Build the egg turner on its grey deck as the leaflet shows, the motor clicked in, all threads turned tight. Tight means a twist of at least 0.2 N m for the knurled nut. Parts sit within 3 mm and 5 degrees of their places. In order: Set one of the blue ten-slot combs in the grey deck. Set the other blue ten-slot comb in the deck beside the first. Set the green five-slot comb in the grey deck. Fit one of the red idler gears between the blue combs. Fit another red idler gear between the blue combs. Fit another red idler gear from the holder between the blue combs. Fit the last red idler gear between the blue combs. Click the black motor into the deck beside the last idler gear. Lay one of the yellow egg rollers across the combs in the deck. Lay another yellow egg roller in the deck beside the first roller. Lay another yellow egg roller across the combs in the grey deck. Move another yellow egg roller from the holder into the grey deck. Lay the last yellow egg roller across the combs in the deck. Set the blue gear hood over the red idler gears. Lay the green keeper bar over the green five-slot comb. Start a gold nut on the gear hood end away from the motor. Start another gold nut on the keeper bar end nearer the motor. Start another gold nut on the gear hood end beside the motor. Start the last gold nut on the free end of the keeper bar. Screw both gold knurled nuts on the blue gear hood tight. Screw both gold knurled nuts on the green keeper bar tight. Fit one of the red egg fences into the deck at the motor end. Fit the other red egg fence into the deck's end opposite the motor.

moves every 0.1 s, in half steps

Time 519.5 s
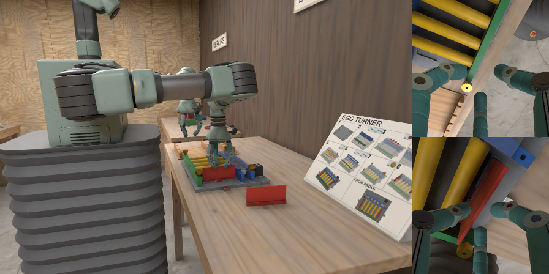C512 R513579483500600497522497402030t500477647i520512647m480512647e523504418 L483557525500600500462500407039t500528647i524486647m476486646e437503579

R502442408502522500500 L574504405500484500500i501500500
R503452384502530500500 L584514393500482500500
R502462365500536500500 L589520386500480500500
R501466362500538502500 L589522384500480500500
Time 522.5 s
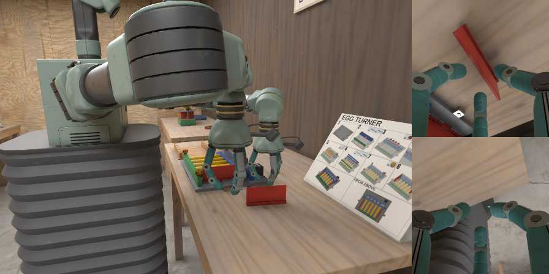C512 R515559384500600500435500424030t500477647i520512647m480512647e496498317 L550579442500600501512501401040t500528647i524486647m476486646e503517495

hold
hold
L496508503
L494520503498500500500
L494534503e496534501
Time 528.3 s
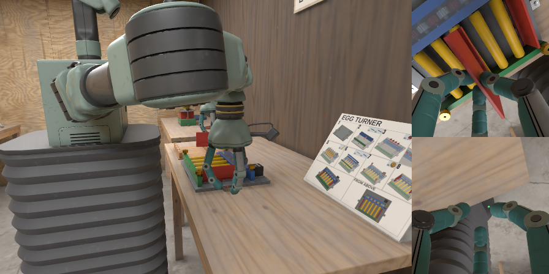C512 R515559384500600500435500424030t500477647i520512647m480512647e496498317 L506558522502598479521480404007t500507646i511492646m489492646e449512575

L448540631492496499500
L454552630492496499500
L461568621492496499500
L469582609492496499500
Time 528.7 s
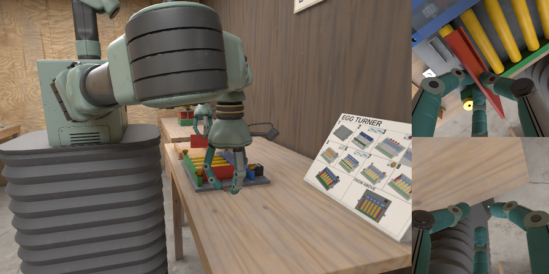C512 R515559384500600500435500424030t500477647i520512647m480512647e496498317 L498565543503597474523474406007t500507646i511492646m489492646e430514581

L478586581
L486582555496498499500
L491558528
hold
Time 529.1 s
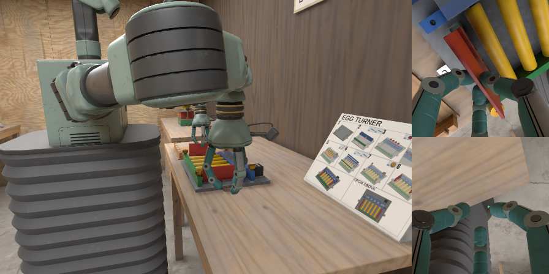C512 R515559384500600500435500424030t500477647i520512647m480512647e496498317 L496579555503596471524471407007t500507646i511492646m489492646e424517582

hold
L498500498500500500500
hold
hold
L502500498496498499500
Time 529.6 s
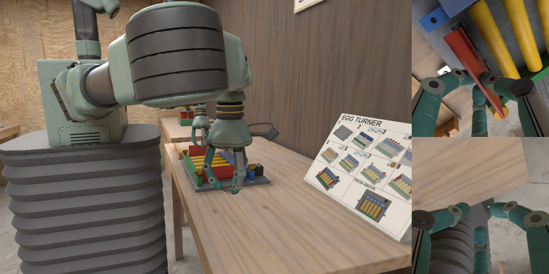C512 R515559384500600500435500424030t500477647i520512647m480512647e496498317 L495580555503596471524471407007t500507646i511492646m489492646e424518582

L502500498493496495500
L502504498491496496500
L500506498
L500508498
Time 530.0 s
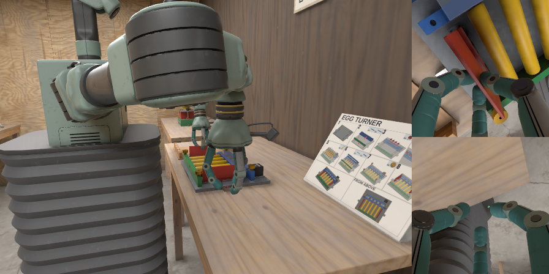C512 R515559384500600500435500424030t500477647i520512647m480512647e496498317 L496581554506594467525467409007t500507646i511492646m489492646e423518582

L500508498
L500506498
L500506498
hold
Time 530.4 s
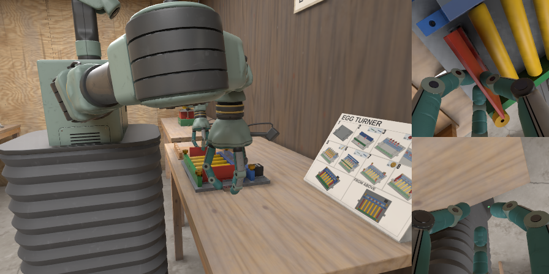C512 R515559384500600500435500424030t500477647i520512647m480512647e496498317 L496582554506594467525467409007t500507646i511492646m489492646e423519582

L500502500
L500500500500500498500
L502500500
L500502500501500494500
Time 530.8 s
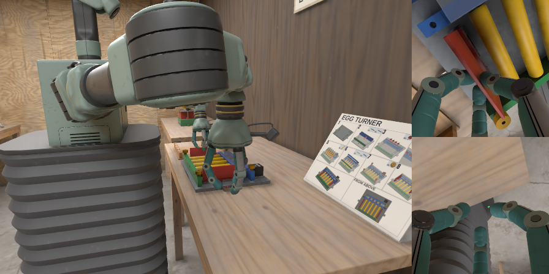C512 R515559384500600500435500424030t500477647i520512647m480512647e496498317 L497583554506594467525466409007t500507646i511492646m489492646e424519582

L496502499503500491500
L494502499507500493500
L496500499509500496500
L499498492519500503500
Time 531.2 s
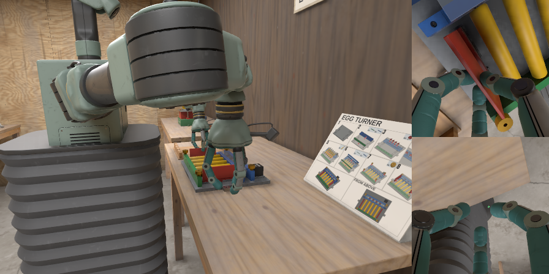C512 R515559384500600500435500424030t500477647i520512647m480512647e496498317 L496583554509595470524469408007t500507646i511492646m489492646e422519582

L500498488526500508500
L503498481532500508500
L502498479534500508500
L503500481532500506500
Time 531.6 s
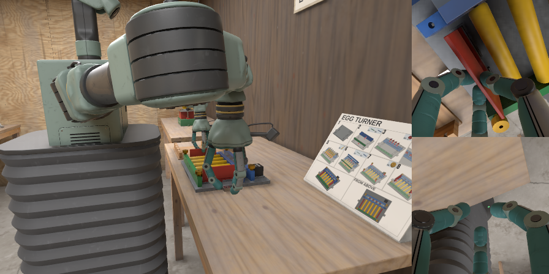C512 R515559384500600500435500424030t500477647i520512647m480512647e496498317 L497584552505599487525486404007t500507646i511492646m489492646e426519581

L501500484525500506500
L500504490
L501504494
hold
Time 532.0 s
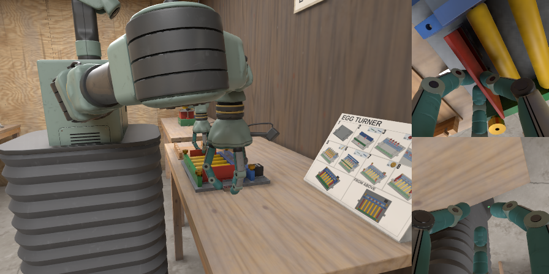C512 R515559384500600500435500424030t500477647i520512647m480512647e496498317 L497584551503600495525495403007t500507646i511492646m489492645e430519581

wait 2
Lt500499499i500501500m500501500
Lt500501500i499500500m501500500
Lt500501500i501499500m499499500
Lt500502500i503499500m498499500
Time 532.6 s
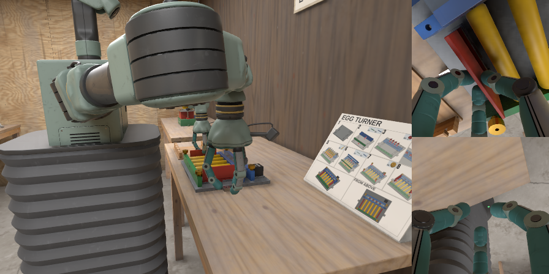C512 R515559384500600500435500424030t500477647i520512647m480512647e496498317 L497584551503600495525495403010t500510647i511491647m488490646e431519580

Lt500503500i504499500m496499500
L498500498t500511499i508497500m491497500
Lt500513500i509496500m490496501
Lt500510500i506498500m493497501
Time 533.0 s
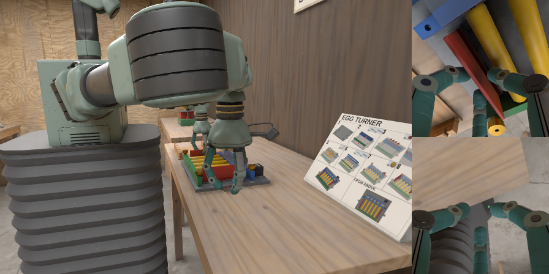C512 R515559384500600500435500424030t500477647i520512647m480512647e496498317 L497585551503600495525495403028t500521647i519488646m480488646e431519580

Li502500500m498499500
Li500501500m501501500
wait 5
L500498498
hold
hold
L498482498
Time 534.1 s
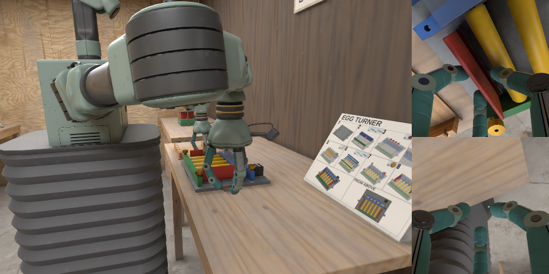C512 R515559384500600500435500424030t500477647i520512647m480512647e496498317 L497584551503600495525495403030t500523647i520488646m480488646e431519580

L496464499
L484440499502496500500
L465426498502492502500
L437422499502486502500
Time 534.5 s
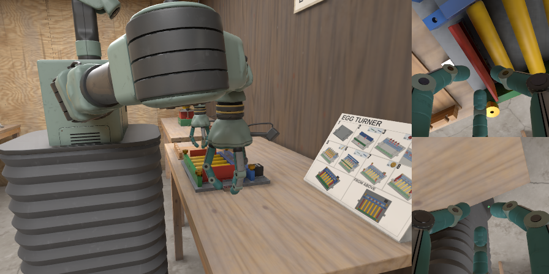C512 R515559384499600500435500424030t500477647i520512647m480512647e496498317 L494575550503600496527496404030t500523647i520488646m480488646e429516581

L409424500503482504500
L390428499503480504500
L384432499503478504500
L384434497503478504500
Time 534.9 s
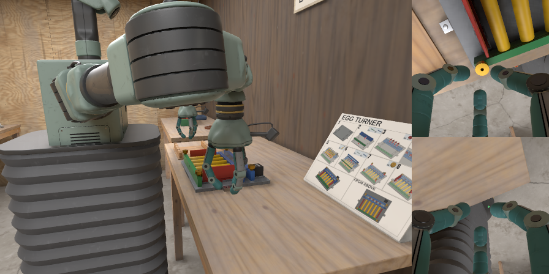C512 R515559384500600500435500424030t500477647i520512647m480512647e496498317 L478564551502600498538498408030t500523647i520488646m480488646e416511583

L388442498503480504500
L404466497503484504500
L427494499501488504500
L455508498
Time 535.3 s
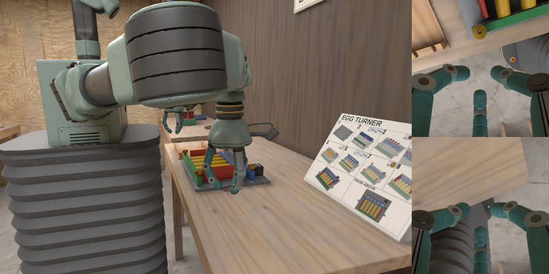C512 R515559384500600500435500424030t500477647i520512647m480512647e496498317 L463559551501600500546499411030t500523647i520488646m480488646e401508582

L477508498500496502500
hold
hold
hold
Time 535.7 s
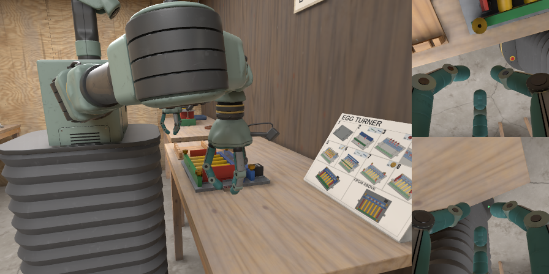C512 R515559384500600500435500424030t500477647i520512647m480512647e496498317 L461560550500600500547500412030t500523647i520488646m480488646e399508582

L498498500
hold
hold
hold
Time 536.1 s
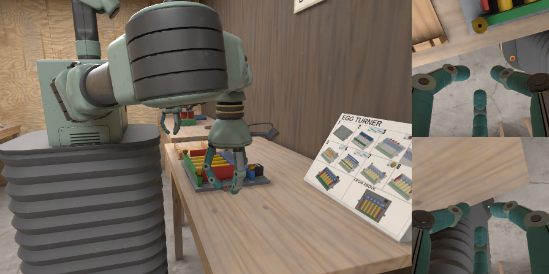C512 R515559384500600500435500424030t500477647i520512647m480512647e496498317 L461560551500600500547500412030t500523647i520488646m480488646e399508582

hold
hold
hold
hold
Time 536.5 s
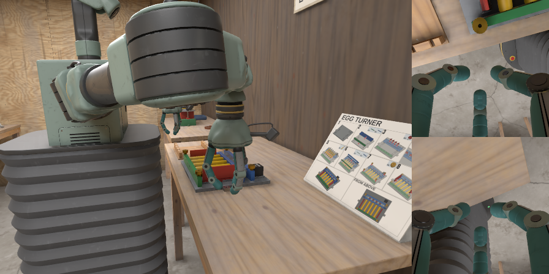C512 R515559384500600500435500424030t500477647i520512647m480512647e496498317 L461560551500600500547500412030t500523647i520488646m480488646e399508582

done
